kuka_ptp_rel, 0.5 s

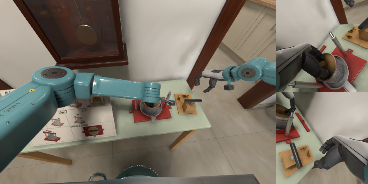R joints 106 70 -120 99 86 -30 4, 522 -359 153, 0 0 -100, 90 44 0, 38, tips 15 20 125, 21 73 125, 4 74 125. L joints 83 1 -103 88 37 -73 93, 481 -94 105, -1 -4 -100, -99 16 0, 38, tips 15 -19 124, 21 -75 125, 4 -69 125. Torso joints 294. Base. Head -2 52. Camera 148 -3 602, 62 -2 -79, -4 -100 0

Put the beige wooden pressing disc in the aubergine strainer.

R: GRIP(37.9)
L: PTP_REL {A1 0.53, A2 0.22, A3 0.54, A4 0.75, A5 0.51, A6 -0.67, A7 -0.19}
L: GRIP(31.4)
L: SET_thumb({thumb_x 0.6, thumb_y -5.7, thumb_z 0.4})
L: SET_index({index_x 0.0, index_y 4.1, index_z 0.0})
L: SET_middle({middle_x 1.0, middle_y -0.1, middle_z 0.7})
